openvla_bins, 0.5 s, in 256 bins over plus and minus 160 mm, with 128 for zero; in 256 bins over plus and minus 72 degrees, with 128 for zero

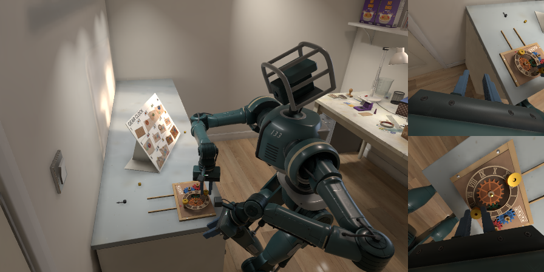R 9 238 1166, -2 87 49, -100 -4 2, 22. L 18 317 914, -65 53 54, 31 -46 83, 32. Base. Camera 836, 2 -87 -49

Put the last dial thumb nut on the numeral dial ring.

128 133 130 128 128 128 1 128 128 128 128 128 128 74 128 128 128
